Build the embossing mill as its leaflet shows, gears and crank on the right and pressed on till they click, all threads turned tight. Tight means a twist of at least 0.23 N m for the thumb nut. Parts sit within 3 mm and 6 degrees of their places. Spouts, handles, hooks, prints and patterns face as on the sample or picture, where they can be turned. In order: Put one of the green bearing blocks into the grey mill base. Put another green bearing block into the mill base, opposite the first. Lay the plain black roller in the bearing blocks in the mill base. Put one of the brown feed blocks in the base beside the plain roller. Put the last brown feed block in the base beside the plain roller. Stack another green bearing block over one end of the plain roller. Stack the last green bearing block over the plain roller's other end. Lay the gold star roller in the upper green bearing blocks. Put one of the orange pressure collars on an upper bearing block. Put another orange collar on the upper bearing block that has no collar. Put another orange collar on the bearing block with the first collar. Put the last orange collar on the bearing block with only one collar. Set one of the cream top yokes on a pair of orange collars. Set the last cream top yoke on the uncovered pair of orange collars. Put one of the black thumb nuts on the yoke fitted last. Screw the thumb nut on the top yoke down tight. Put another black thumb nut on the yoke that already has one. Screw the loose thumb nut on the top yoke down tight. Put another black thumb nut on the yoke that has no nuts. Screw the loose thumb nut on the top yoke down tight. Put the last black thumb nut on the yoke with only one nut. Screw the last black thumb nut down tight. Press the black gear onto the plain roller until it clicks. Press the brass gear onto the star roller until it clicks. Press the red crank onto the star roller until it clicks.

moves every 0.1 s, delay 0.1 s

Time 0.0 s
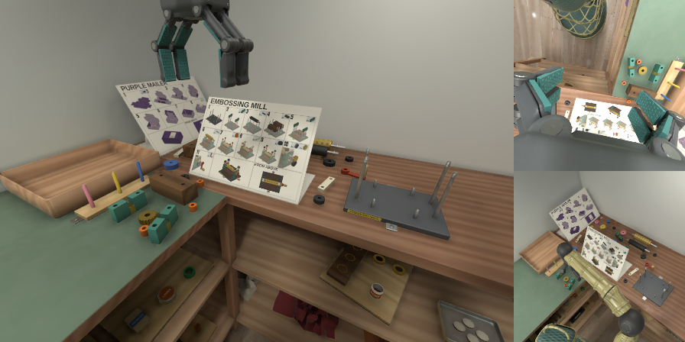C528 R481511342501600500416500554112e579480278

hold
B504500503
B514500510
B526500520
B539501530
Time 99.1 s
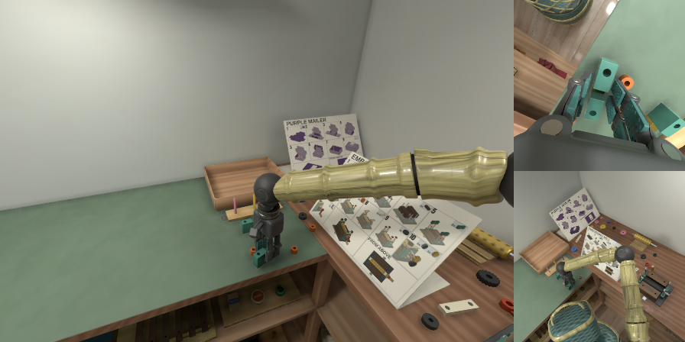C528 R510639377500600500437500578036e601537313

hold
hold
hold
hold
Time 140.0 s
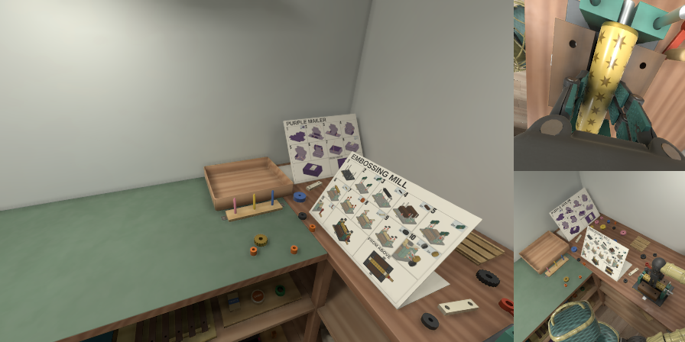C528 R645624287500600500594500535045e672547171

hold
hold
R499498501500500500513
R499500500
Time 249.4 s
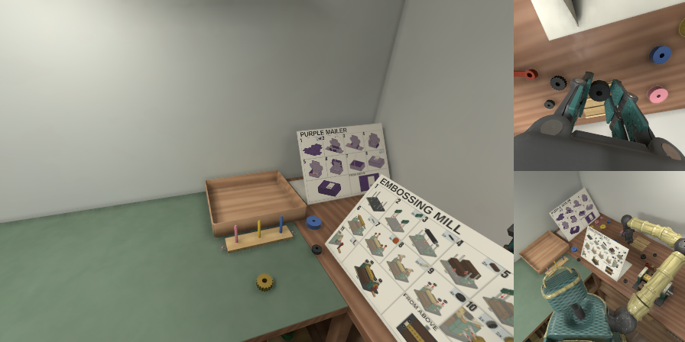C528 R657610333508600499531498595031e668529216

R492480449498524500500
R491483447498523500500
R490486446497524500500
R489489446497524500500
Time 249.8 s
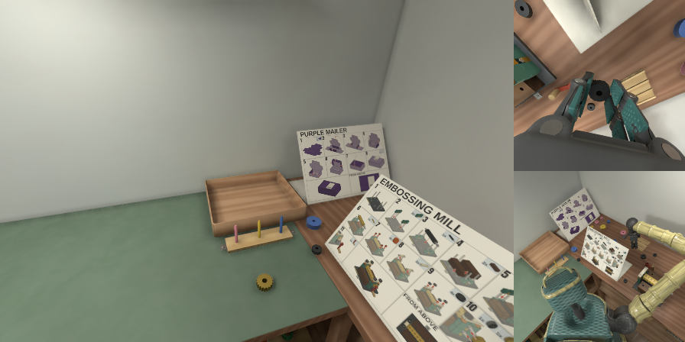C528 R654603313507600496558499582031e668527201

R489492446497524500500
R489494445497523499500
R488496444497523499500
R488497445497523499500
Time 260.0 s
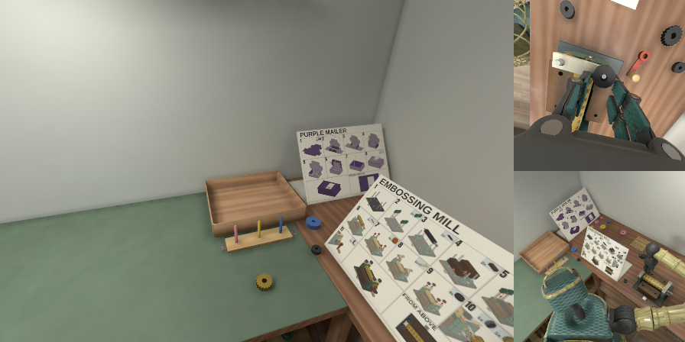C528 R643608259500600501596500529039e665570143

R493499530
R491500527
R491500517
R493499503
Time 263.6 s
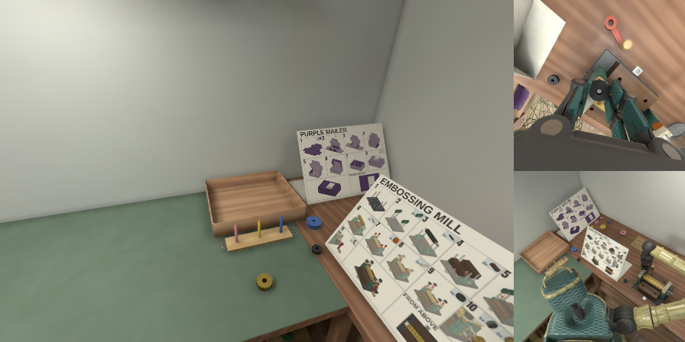C528 R642608265500600500559500420031e667562147

hold
R499499499500513500500
R500499499500525500500
R500499499500529500500
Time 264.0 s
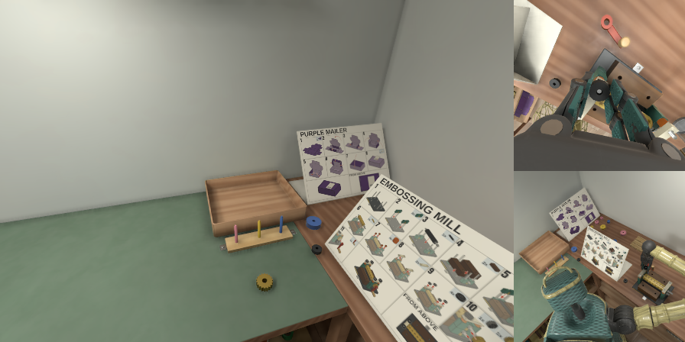C528 R641608265500600500548500412031e667561147

R500499499500528500500
R499499499500519500500
hold
hold
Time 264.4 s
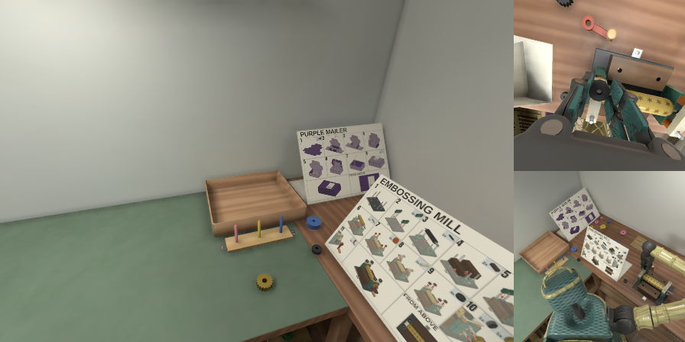C528 R641608265500600501521501402031e667561147

R499499500500500500500
hold
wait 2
R499499500500500500511
hold
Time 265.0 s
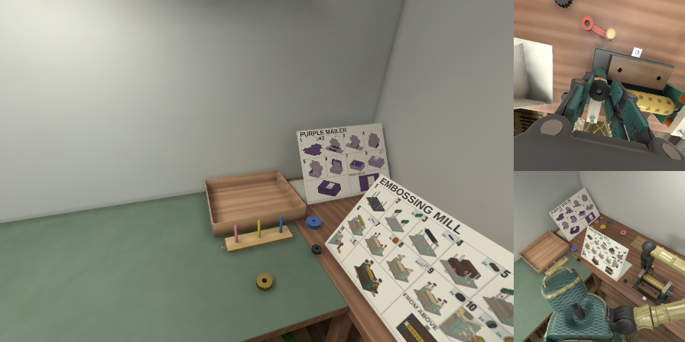C528 R641608265500600501521501402031e667561147

hold
hold
hold
R500497500500501500500
R499494500499502500500
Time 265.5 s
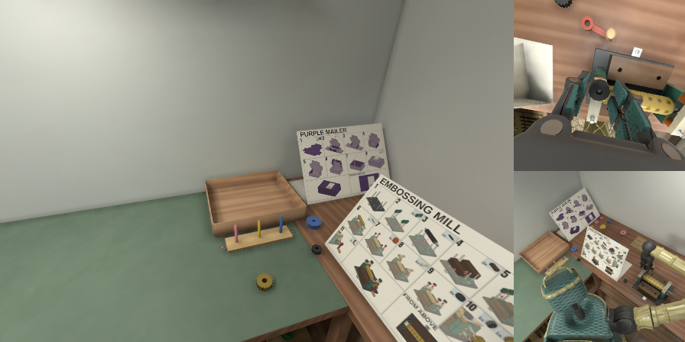C528 R641608265500600501521501402042e667561147

R494488502499502500500
R488483506500501500514
R478481512500500500500
R468480517499499501500
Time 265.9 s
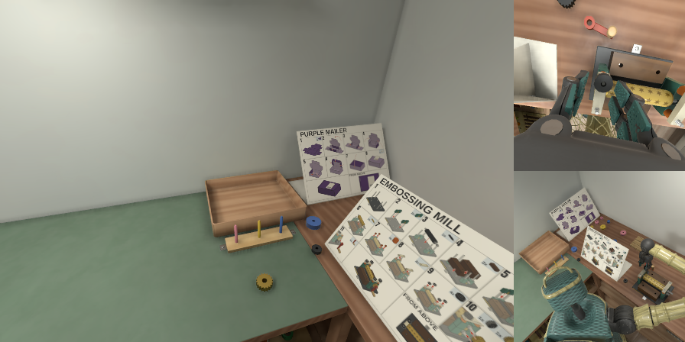C528 R638602266500600500518500402055e666557149

R461482523498499502500
R457485528498500502500
R456490531498500502500
R456494534498499502500e494454553
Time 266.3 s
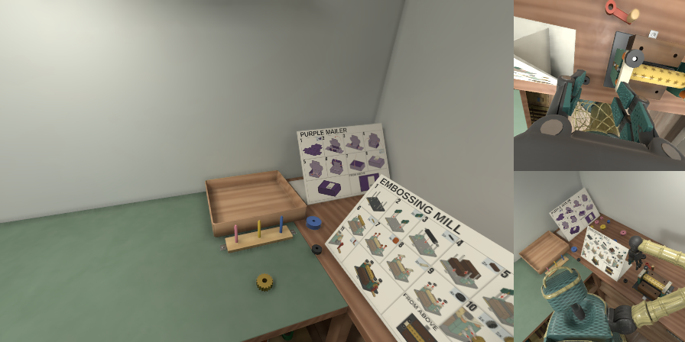C528 R619595278498600497519497402056e665530169

R458499537499499502500
R461505539500499502500
R465509540500499502500
R467513542
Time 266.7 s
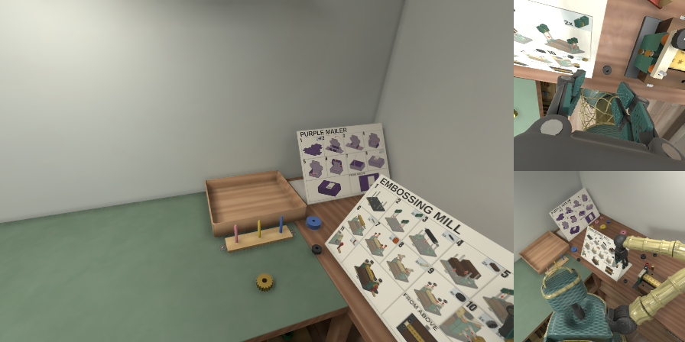C528 R604596292497600495521496402056e662517187

R470517544500500502500
R473519545e489490562
R475520546500499501500e490496561
R476521546
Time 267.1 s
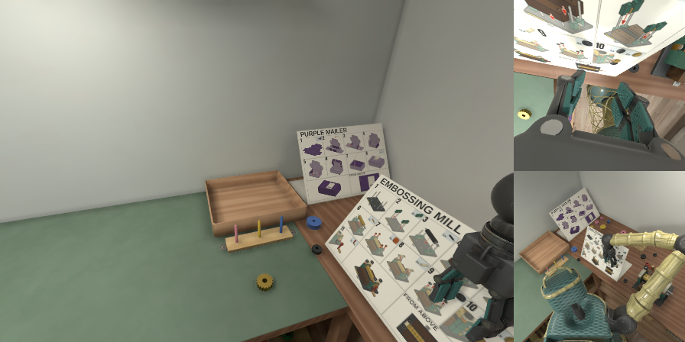C528 R592603310495600494521495402056e656508214

R477522546
R477522546502499500500
R478522546
R478521546
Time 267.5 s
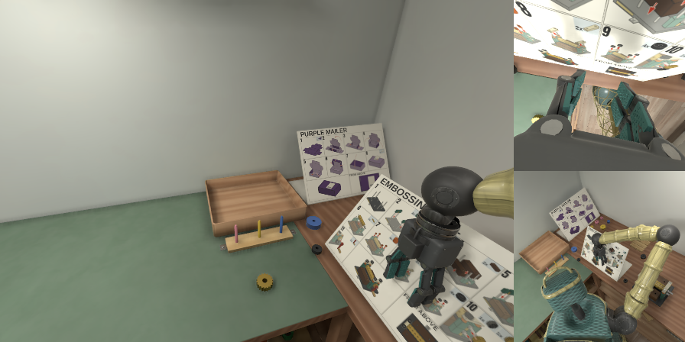C528 R581613332495600494523495403056e647508246

R478521547502500499500
R477520547503499499500e479511549
R476520547503499499500e478514548
R476519546503499499500e475513546
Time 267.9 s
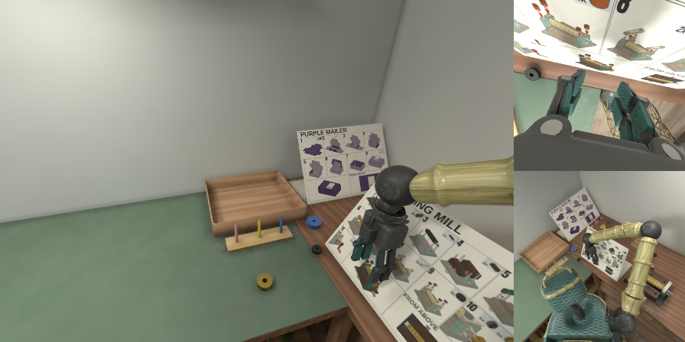C528 R573621349496600495524496403056e640511263

R475518546503499498500e473513544
R474517546503500498500e472514542
R475517545503500499500e471515540
R476516542502500499500e472515536
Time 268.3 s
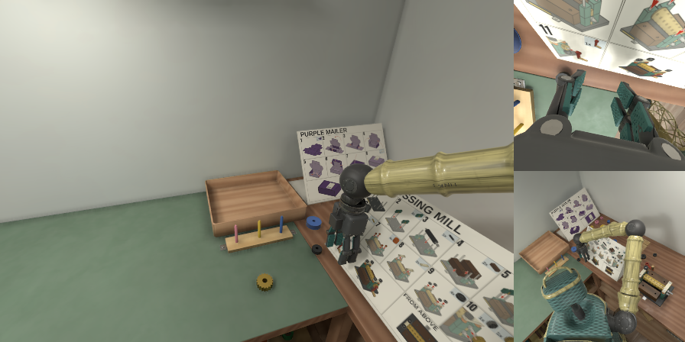C528 R562629369499600498524498403056e629517282

R480514534502500499500
R484512527
R490509517
R495506509
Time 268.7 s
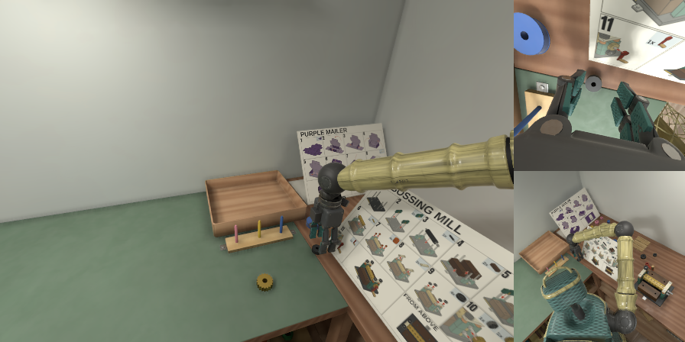C528 R554634382500600499524499403056e618523295

R498503504
hold
hold
hold
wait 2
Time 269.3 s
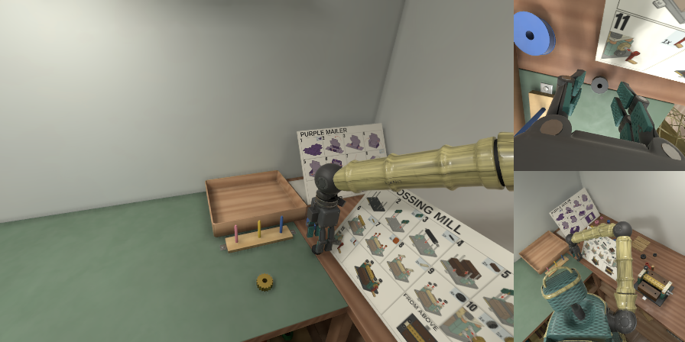C528 R553636384500600500524500403056e617524297

hold
R501500499
hold
R500500500
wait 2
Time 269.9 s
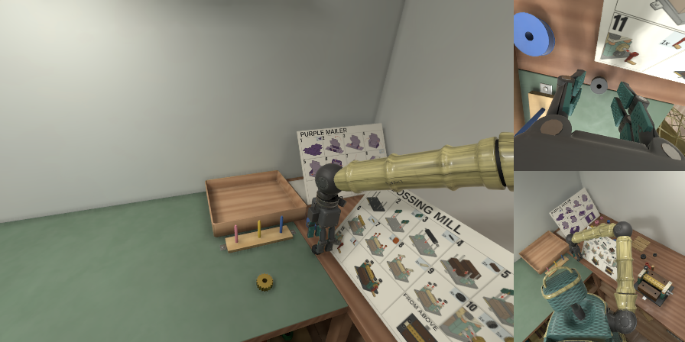C528 R553636384500600500524500403056e617524297

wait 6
R499504499
R497510499500499500500
R497516499
R499518499
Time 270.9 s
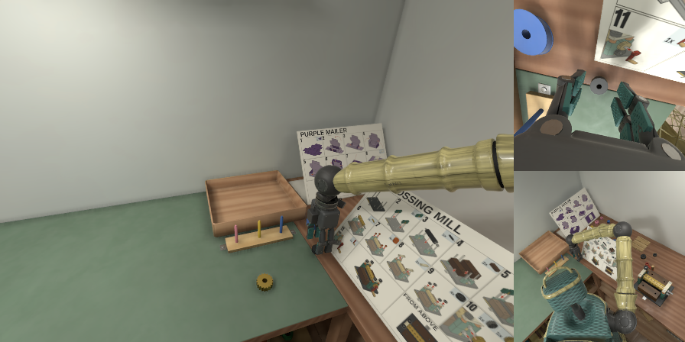C528 R552638384500600500525500403056e617525298

R500515499
R499510500
R499504500
hold
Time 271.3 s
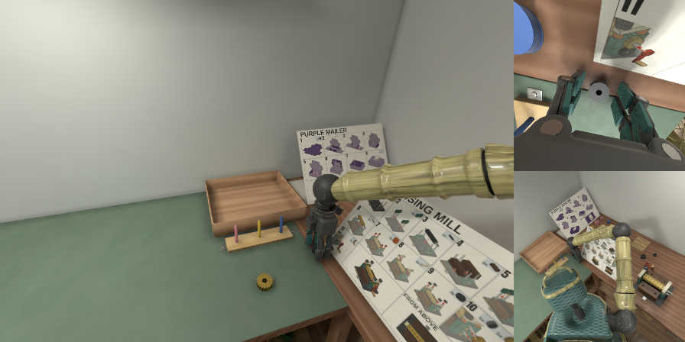C528 R552644383500600500525500403056e616528300

R500500500500500500466
hold
R500500500
hold
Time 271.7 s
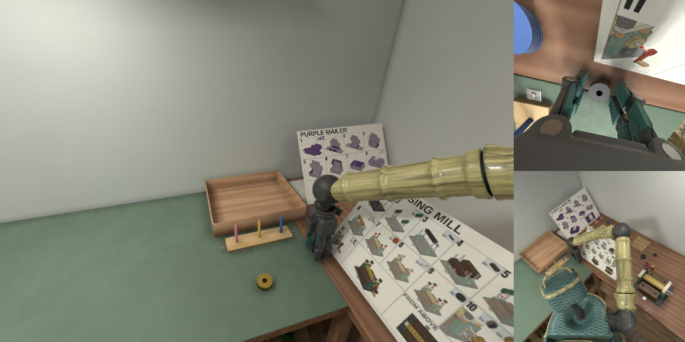C528 R552644383500600500525500403037e616528300

hold
hold
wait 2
R500497499
R500493498500499500500
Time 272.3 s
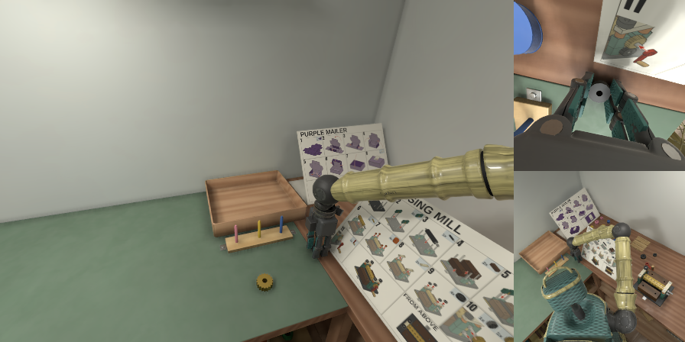C528 R552644383500600500525500403031e616528300

R501487494500496500500
R502482490500492500500
R503479484500485500500
R504477479500478500500
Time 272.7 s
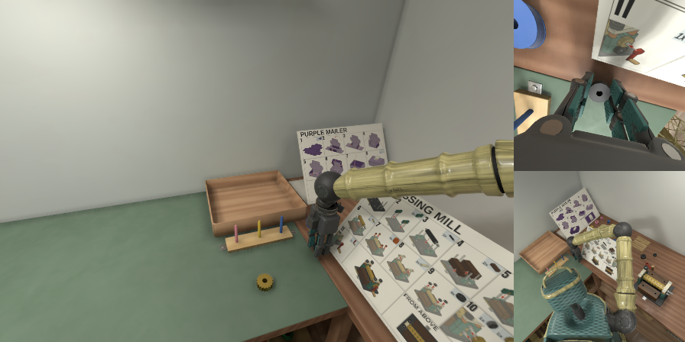C528 R553638380500600500534500406031e620524295

R505477476500473500500
R505476475500470500500
R505477475499469500500
R505476475499469500500
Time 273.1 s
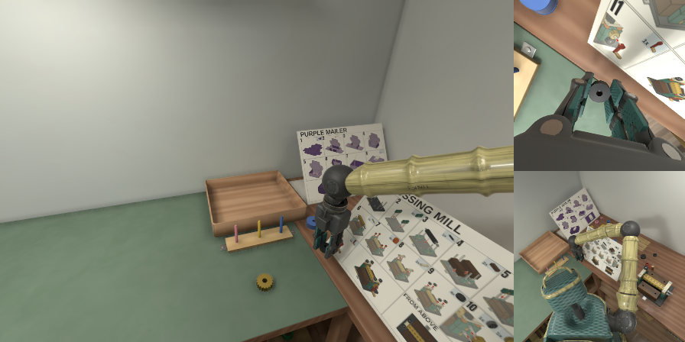C528 R555629371500600501564501423031e626522288

R505477475500469500500
R505477474500469500500
R505477474499469500500
R505477474499469500500
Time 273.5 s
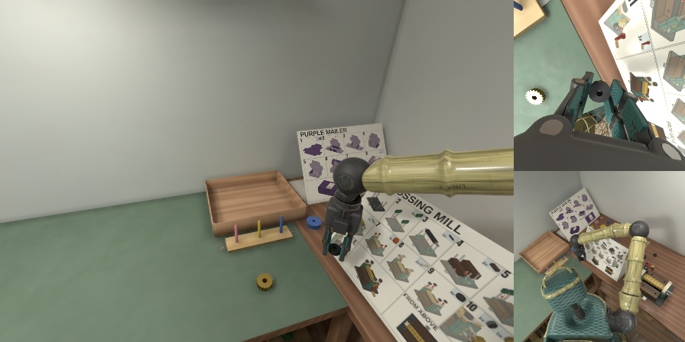C528 R557619360500600501592500461031e635520279

R505478474499469500500
R505477474500469500500
R505477475500470500500
R505479476499473500500
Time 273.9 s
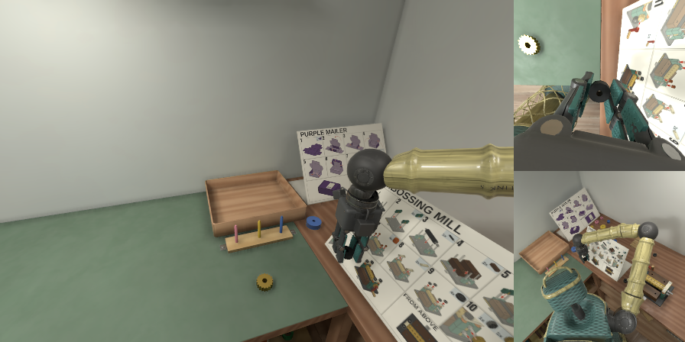C528 R559609349500600501600500507031e643520268

R504481479499479500500
R503485483499486500500
R502490488499492500500
R501494493500497500500
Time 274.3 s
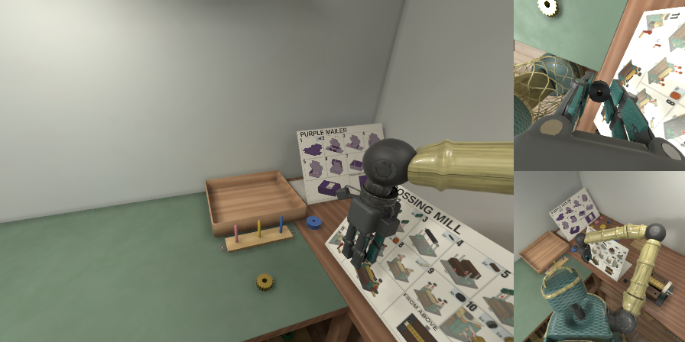C528 R561601340500600500592500538031e648519260

R500497497500499500500
hold
hold
hold
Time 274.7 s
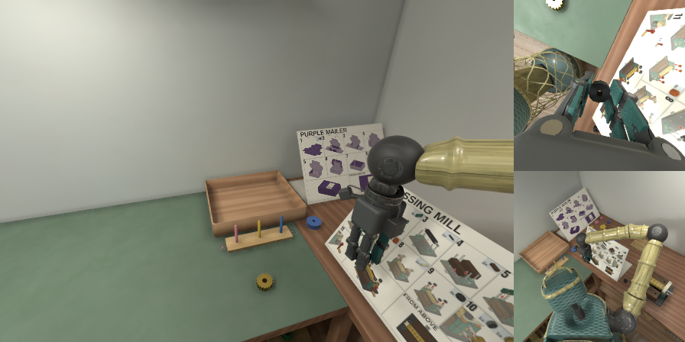C528 R561600338500600500591500541031e649519258

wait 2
B499500494
B496500482
B493500469
B491500456
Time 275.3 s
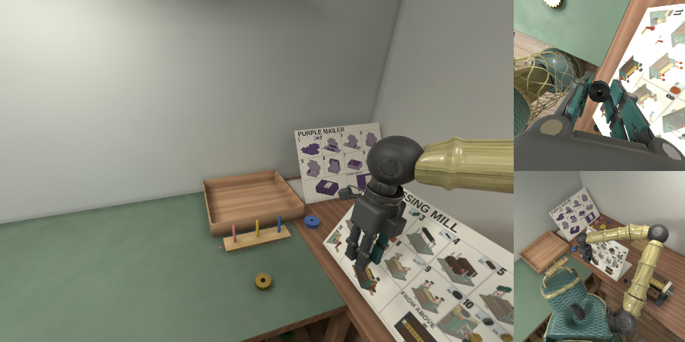C528 R561600338500600500591500541031e649519258

R501499499e502503500 B489501445
Re502503500 B486501435
R501500499 B484501429
B483501423
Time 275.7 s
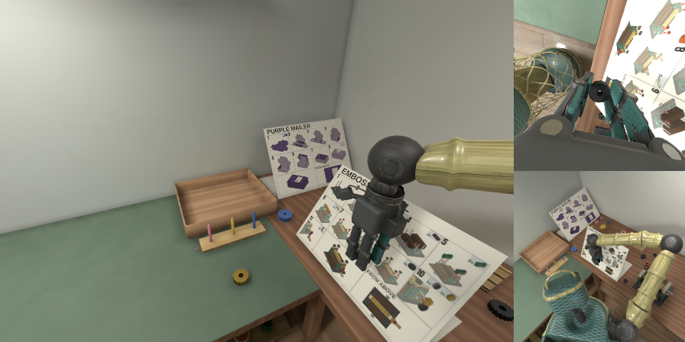C528 R562600338500600500591500541031e649520258

B483501419
R500500500 B483502417
B483502419
B483502424
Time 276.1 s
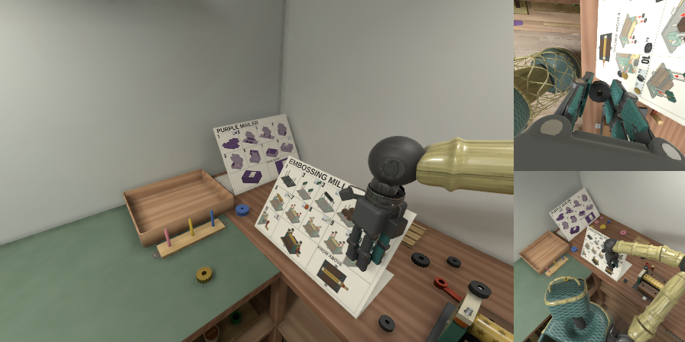C528 R562600338500600500591500541031e650520253

B484501429
B486501438
R499500501 B488501447
B491501458
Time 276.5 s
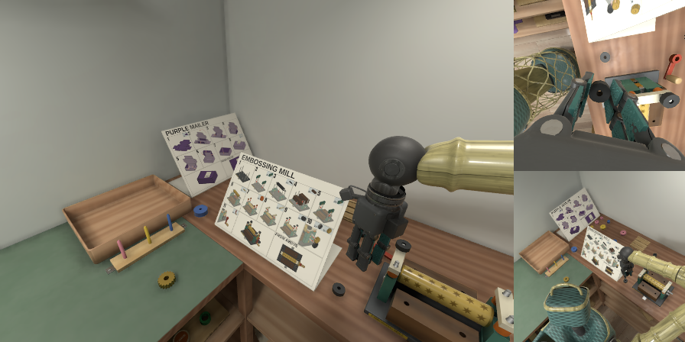C528 R562600338500600500591500541031e650520258

B493501472
R498500502 B496500486
hold
hold
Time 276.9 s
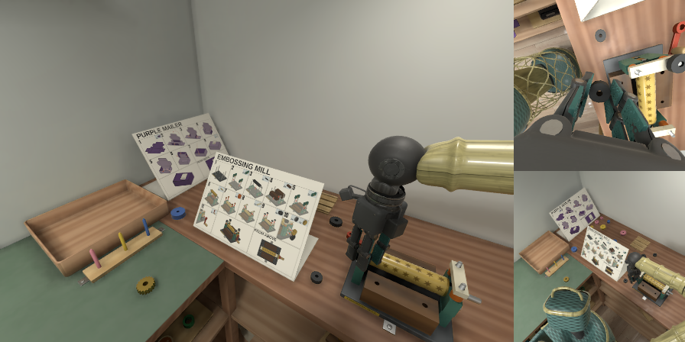C528 R562600338500600500591500541031e649520259

hold
hold
hold
hold
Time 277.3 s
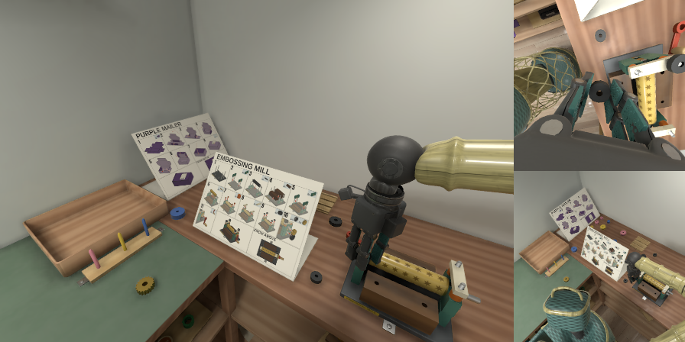C528 R561600338500600500591500541031e649520259

R502500502500498500500
R505500504500496500500
R510501508500492500500
R514502511500487500500
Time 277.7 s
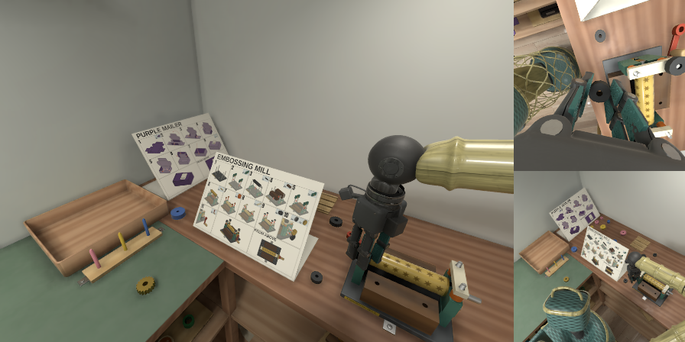C528 R563600339500600500589500545031e650521259

R516502513500483500500
R517501514500481499500
R518502515501480499500
R518502515501479500500
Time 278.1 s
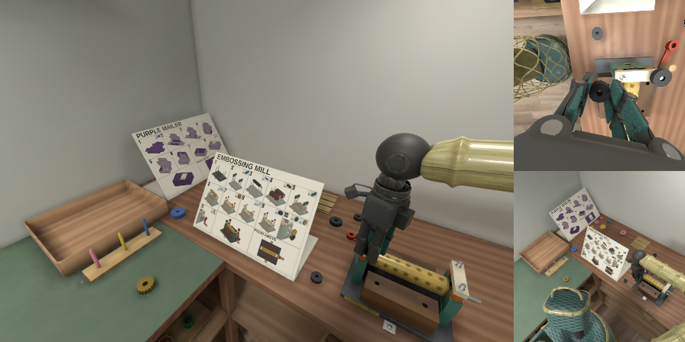C528 R569600344500600499577500563031e652525259

R517503513500482500500
R514503511500486500500
R509502508500492500500
R505502505500496500500
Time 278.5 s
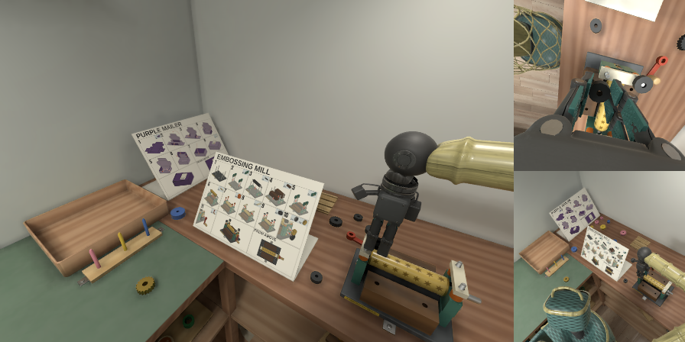C528 R576602350500600500558500581031e654530260

hold
hold
hold
hold
hold
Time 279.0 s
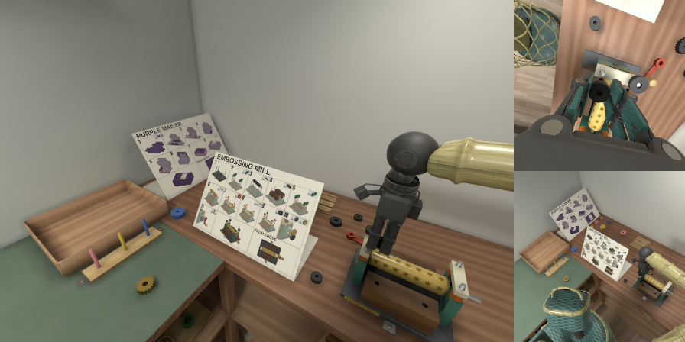C528 R578602351500600500555501583031e655531260

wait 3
R498500501
R496500502
R495501503
R495501503
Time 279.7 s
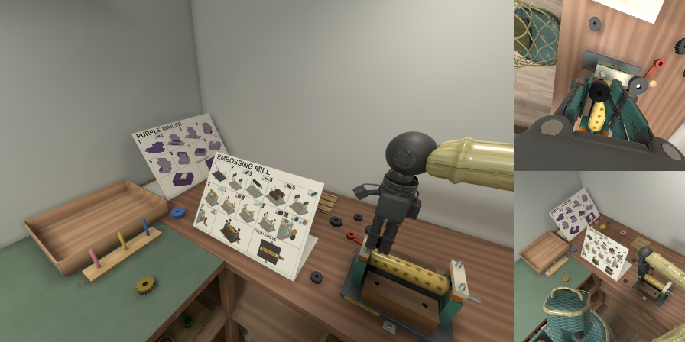C528 R577602351500600500555501583031e655531261

R495501503
R495500503
R495501503
R495501503
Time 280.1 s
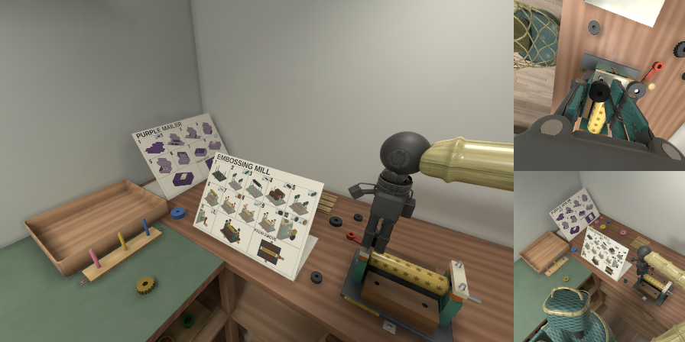C528 R575603353500600499555501583031e653531263

R495501503
R495501503501500499500
R496503502
R498504501500500500500
